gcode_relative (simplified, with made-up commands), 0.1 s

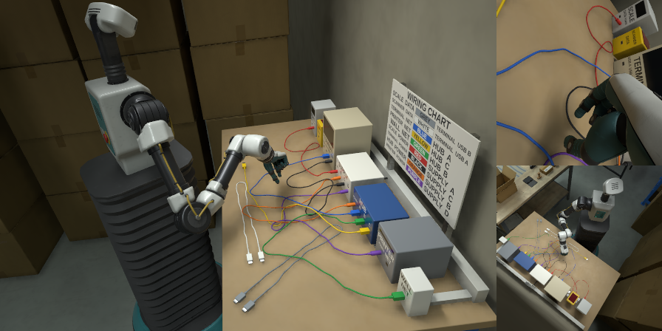R 405 -293 914, 17 -22 -96, 77 64 -1, 15, tips 14 26 124, 15 68 126, 6 44 74, -10 40 66, -22 39 59. Base. Camera -231 -1164 1658, 43 73 -53, 82 -56 -10

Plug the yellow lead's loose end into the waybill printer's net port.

G91 G1 X-4.6 Y7.0 Z-0.7 A-0.8 B-1.4 C6.0 S15.4
